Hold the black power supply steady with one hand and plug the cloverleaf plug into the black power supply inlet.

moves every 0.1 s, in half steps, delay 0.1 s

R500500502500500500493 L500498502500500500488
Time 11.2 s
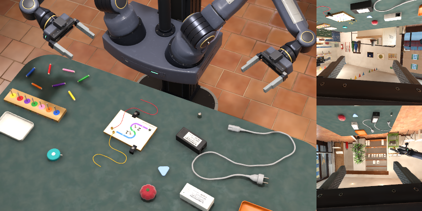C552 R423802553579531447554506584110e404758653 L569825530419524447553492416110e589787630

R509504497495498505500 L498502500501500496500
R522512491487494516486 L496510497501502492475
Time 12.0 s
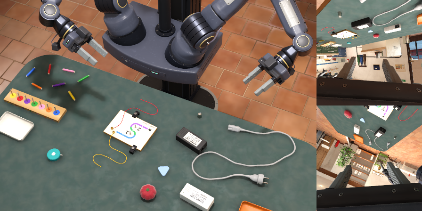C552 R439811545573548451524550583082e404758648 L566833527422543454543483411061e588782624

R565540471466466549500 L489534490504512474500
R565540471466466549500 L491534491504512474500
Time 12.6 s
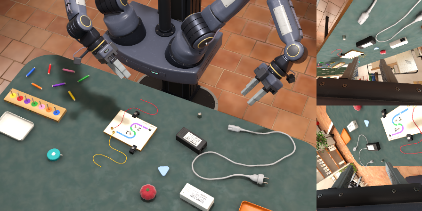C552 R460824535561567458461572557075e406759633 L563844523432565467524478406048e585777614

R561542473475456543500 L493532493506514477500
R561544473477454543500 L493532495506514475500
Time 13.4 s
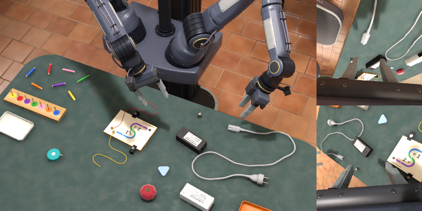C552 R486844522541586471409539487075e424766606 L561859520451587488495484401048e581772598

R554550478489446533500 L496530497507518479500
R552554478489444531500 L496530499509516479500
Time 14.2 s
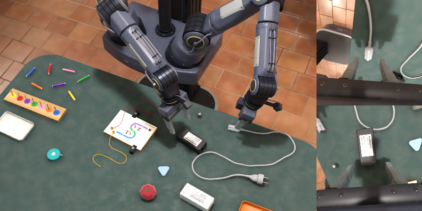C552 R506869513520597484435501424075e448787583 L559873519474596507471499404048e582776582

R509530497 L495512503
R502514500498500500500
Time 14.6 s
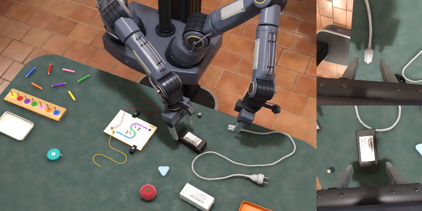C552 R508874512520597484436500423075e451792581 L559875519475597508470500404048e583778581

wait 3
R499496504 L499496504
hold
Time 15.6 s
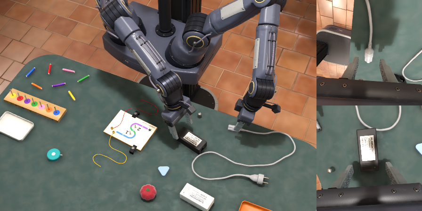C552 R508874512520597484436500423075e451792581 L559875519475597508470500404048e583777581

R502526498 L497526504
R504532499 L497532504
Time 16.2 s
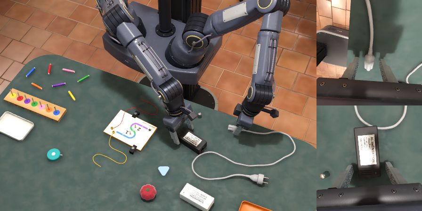C552 R509882511520597484436500423075e453796579 L559883519475596508470500404048e586782578

R500510502 L497510504
hold
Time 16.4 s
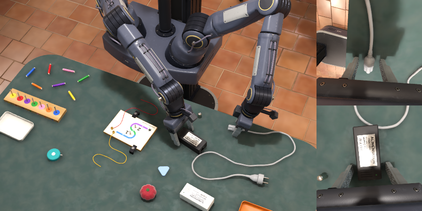C552 R509884511520597484436500423075e453797578 L558885519475596508470500404048e587783578

L500500502
R500498502500500500460 L500500502500500500460
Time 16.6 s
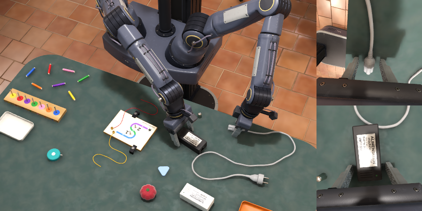C552 R509885511520597484436500423075e453797578 L558886520475597508470500404048e587783577

R500498502500500500460 L500500502500500500460
R500498502500500500460 L500500502500500500460
L499500504500500498460
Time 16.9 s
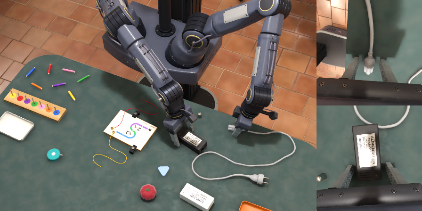C552 R509885511520597484436500423075e453797578 L558886519475596508470500405045e587783577

L499500504500500500469
R500498502500500500460 L499500504500500500500
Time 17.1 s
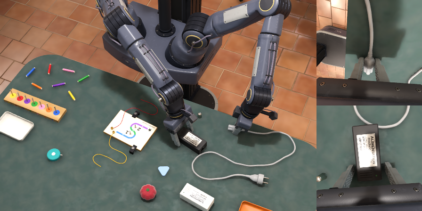C552 R509885511520597484436500423063e453797578 L558886519475597508470500404024e587783577

R500498502500500500460
R500498502498500500490
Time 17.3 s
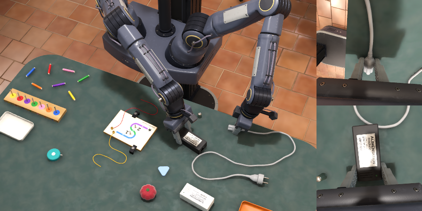C552 R509885511520597484436500423050e453798578 L558886519475597508470500404023e587783577

R500498502500500500490
R500498502500500500490
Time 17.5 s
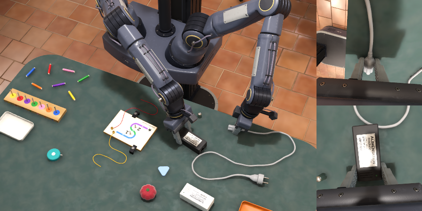C552 R509885511520597483436500423050e453797578 L558886519475597508470500404023e587783577

hold
hold
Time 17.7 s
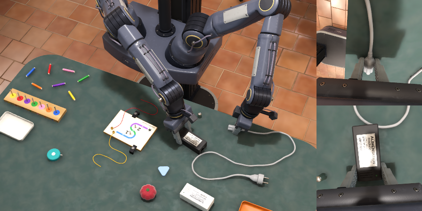C552 R509885511520597484436500423050e453798578 L558886519475597508470500404023e587783577

hold
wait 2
L489490492500506500500
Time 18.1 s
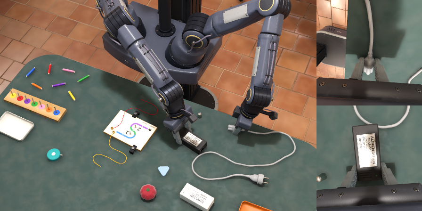C552 R509885511520597484436500423050e453798578 L558886519475597508470500404023e587783577

R500500502 L479480479500510500500
L464474460500518500500
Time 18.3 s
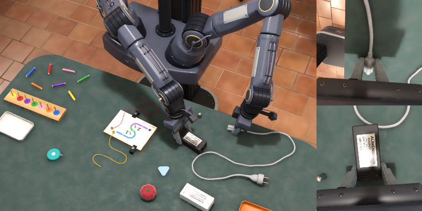C552 R509885511520597484436500423050e453798578 L557885518475597508468500405023e587783577

L456472445500522500500
L449476436498524498500
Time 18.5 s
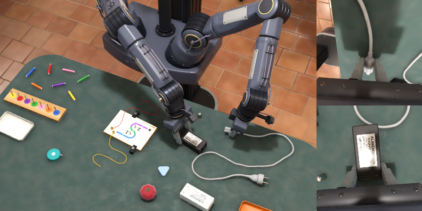C552 R509885511520597484436500423050e453798578 L553882513476597510462500408023e586784574

L447482433498524498500
L447490437500524500500
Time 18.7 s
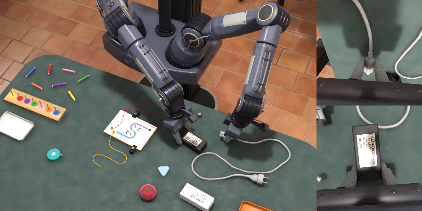C552 R509885511520597484436500423050e453798578 L548880506478597512454500411023e585787567

L445496437500524502500
L446502443498524500500
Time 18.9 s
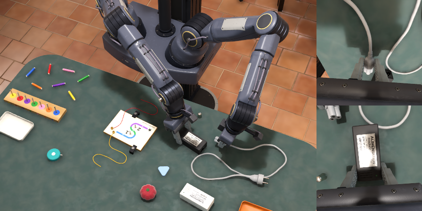C552 R509885511520597484436500423050e453797578 L542879499479597515446501416023e584791560

L450506454498520500500
L458510471e488542458
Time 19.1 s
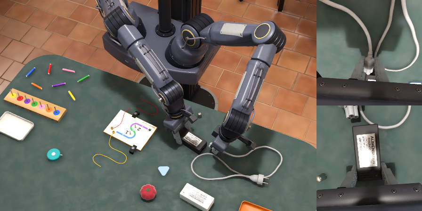C552 R509885511520597484436500423050e453797578 L537880493480597516439500421023e581796553

L469514489e498534475
L484508498
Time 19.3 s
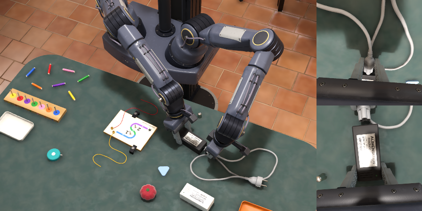C552 R509885511520597484436500423050e453797578 L533881491480597516437500422023e579800548

L494500501
hold
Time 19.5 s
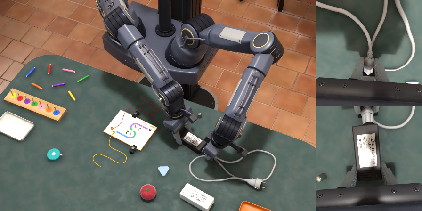C552 R509885511520597484436500423050e453797578 L531882490480597516437500422023e579802547

L499498504500502500500
L500498502
hold
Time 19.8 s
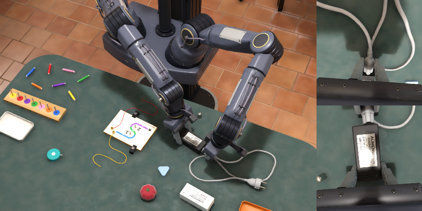C552 R509885511520597484436500423050e453797578 L531882490480597516437500422023e579802547

hold
hold
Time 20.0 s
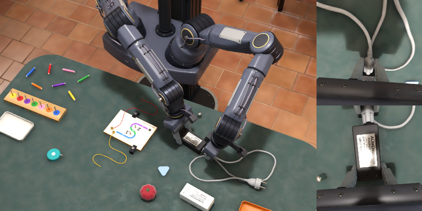C552 R509885511520597484436500423050e453797578 L531882490480597516437500422023e579802547

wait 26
L500502502502502502500
L499508504503502505500
L497508504
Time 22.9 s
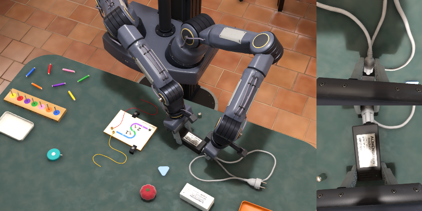C552 R509885511520597484436500423050e453797578 L531882490480596517436500423023e579803546

L497504504
hold
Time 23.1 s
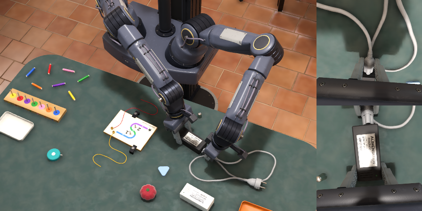C552 R509885511520597484436500423050e453797578 L531884491478596518436500423023e580804546

L497500504
L495498505
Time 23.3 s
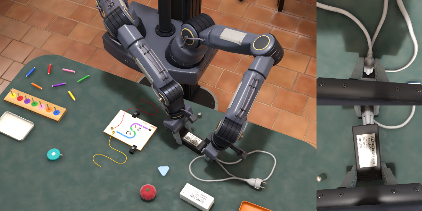C552 R509885511520597484436500423050e453797578 L531884491478596518436500423023e580804546

L495498505
L495498505
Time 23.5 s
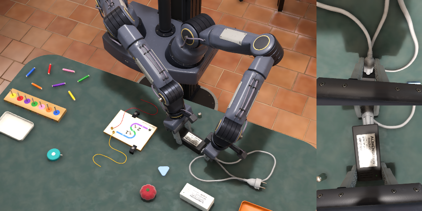C552 R509885511520597484436500423050e453797578 L531884491478596518436500423023e580804546

L495498507
L493498507
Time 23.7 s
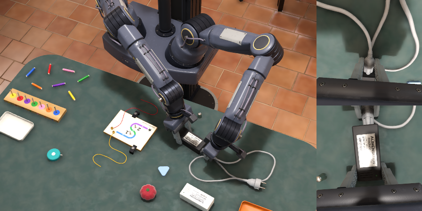C552 R509885511520597484436500423050e453797578 L530884491478596518436500423023e580804546

L495498505
L495498505
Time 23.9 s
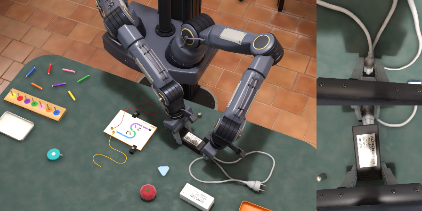C552 R509885511520597484436500423050e453797578 L530884492478596518436500423023e580804546

hold
hold
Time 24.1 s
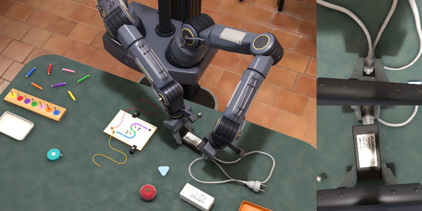C552 R509885511520597484436500423050e453797578 L530884492479596518436500423023e579803546

hold
L493498507
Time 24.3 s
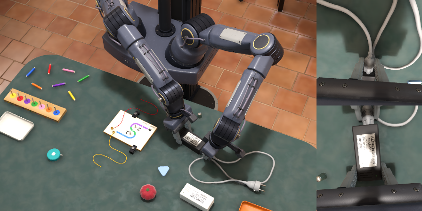C552 R509885511520597484436500423050e453797578 L529884492479596518436500423023e579803546

L488498512
R502500500 L486498514
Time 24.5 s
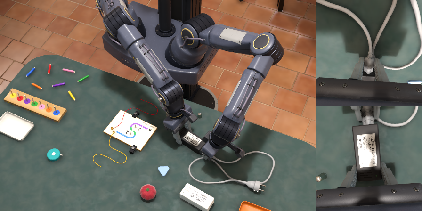C552 R509885511520597484436500423050e453797578 L529884492479596518437500423023e579803546

L484498514
R505500497 L486498514
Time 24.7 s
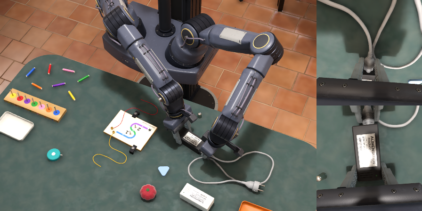C552 R509885511520597484436500423050e453797578 L528884493479596517437500423023e579803546

R509500495 L484498514
R511500494 L483498516
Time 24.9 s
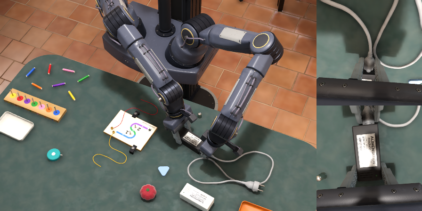C552 R509885511520597484436500423050e453797578 L528884493480596517437500422023e579802547

R513500492 L481498517
R516500490 L479498519
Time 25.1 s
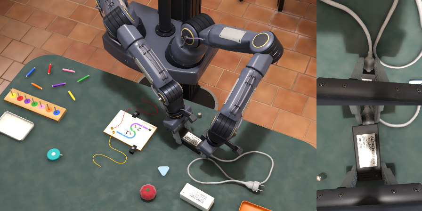C552 R509885511520597484436500423050e453797578 L528884494480597516437500422023e579802547

R514500490 L481498517
R516500488 L479500519
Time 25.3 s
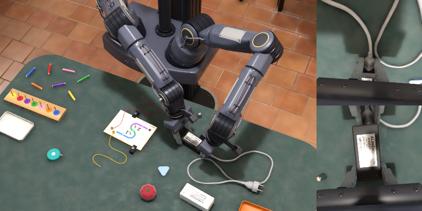C552 R509885511519597484437500423050e453798578 L527884494480597516437500422023e579802547

hold
hold
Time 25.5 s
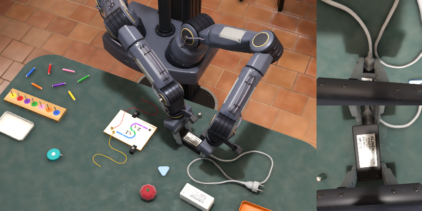C552 R509885511519597485437500423050e454798578 L528884494481597515437500422023e579802547

hold
R511500492 L481500515
R507500497 L488500512
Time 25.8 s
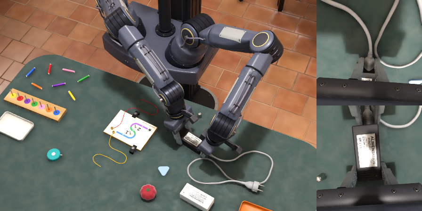C552 R509885511519597485437500423050e454798578 L528884494481597516437500422023e579801547

R504500501 L493500507
R500500502 L500498502
